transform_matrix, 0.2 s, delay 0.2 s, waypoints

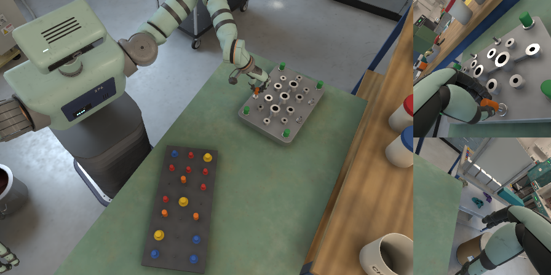R 508 -324 335, 0 0 -100, 98 -21 0, 81, tips 13 -10 103, 18 89 104, 3 90 105. L 460 488 81, -3 6 -100, -71 -70 -2, 6, tips 12 -30 104, 20 -49 105, 5 -49 105. Base. Camera 845 -125 908, -37 35 -86, 68 74 1
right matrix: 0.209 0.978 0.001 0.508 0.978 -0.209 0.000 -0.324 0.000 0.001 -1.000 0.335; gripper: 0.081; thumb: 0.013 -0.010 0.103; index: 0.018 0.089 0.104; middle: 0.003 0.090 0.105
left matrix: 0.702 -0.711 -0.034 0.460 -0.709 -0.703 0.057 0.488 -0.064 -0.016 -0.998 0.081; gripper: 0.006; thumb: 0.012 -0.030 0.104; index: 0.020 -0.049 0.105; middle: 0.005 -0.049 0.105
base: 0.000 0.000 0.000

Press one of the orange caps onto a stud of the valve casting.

right matrix: 0.209 0.978 -0.005 0.508 0.978 -0.209 0.002 -0.324 0.001 -0.006 -1.000 0.334
left matrix: 0.701 -0.712 -0.035 0.459 -0.710 -0.702 0.056 0.487 -0.064 -0.015 -0.998 0.060; gripper: 0.000; thumb: 0.014 -0.051 0.097; index: 0.018 -0.040 0.101; middle: 0.005 -0.040 0.101
base: 0.000 0.000 -0.001
